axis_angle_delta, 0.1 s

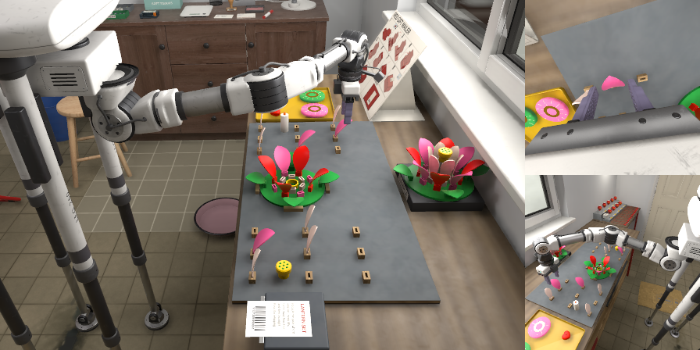R 831 278 100, -1 0 -100, 0 -100 0, 53. Base. Camera 628 -945 733, -4 82 -57, 100 3 -3

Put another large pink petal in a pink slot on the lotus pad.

position: 0.0 0.0 -1.8; rotation: 0.52 -0.62 0.59 0.1; gripper: 5.5
base: 0.0 0.0 0.0
